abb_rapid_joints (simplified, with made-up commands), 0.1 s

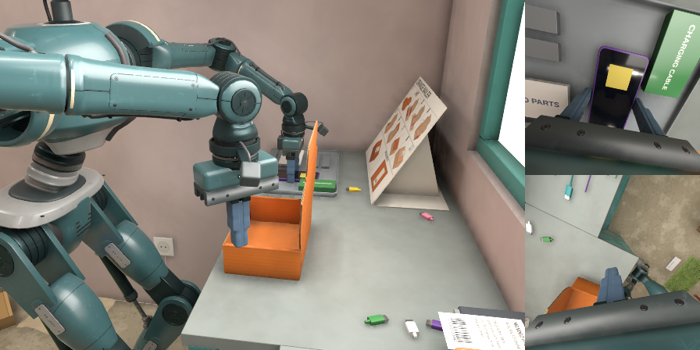R joints 114 53 -118 100 -77 79 -90, 471 -282 183, 1 1 -100, -74 -67 -1, 0. L joints 82 68 -105 95 84 -67 29, 435 395 16, 0 0 -100, 2 -100 0, 73. Torso joints 342. Base. Camera 646 -848 519, -22 90 -37, 97 23 -1
T_ROB_R: MoveAbsJ [114.5,53.2,-118.4,99.9,-77.1,78.9,-90.4], v10, fine, tool0;
T_ROB_R: g_MoveTo 0.0;
T_ROB_L: MoveAbsJ [81.6,67.7,-105.3,94.6,84.5,-67.5,29.5], v10, fine, tool0;
T_ROB_L: g_MoveTo 72.7;
Set_torso [341.8];
Set_base [0.0,0.0,0.0];

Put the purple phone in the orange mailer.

T_ROB_L: g_MoveTo 64.7;
Set_base [0.1,0.0,0.0];
